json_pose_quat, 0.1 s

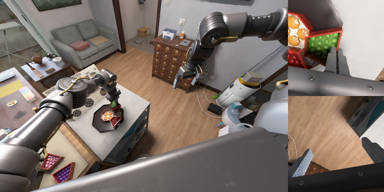R 454 -343 364, 0 0 -100, 0 100 0, 110. L 629 101 94, 0 0 -100, 65 -76 0, 2. Base. Head -14 52. Camera 123 -17 770, 59 -15 -79, -24 -97 0
{"right": {"position": [0.454, -0.343, 0.364], "rotation": [0.000, 0.000, -1.000, 0.000], "gripper": 0.110}, "left": {"position": [0.629, 0.101, 0.094], "rotation": [0.002, 0.938, 0.345, 0.000], "gripper": 0.002}, "base": [0.000, 0.000, 0.000], "head": [-0.240, 0.911]}

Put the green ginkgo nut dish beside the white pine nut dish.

{"right": {"position": [0.454, -0.344, 0.364]}, "left": {"position": [0.629, 0.100, 0.093], "rotation": [0.001, 0.938, 0.346, 0.000], "gripper": 0.000}, "base": [0.000, 0.000, -0.001]}
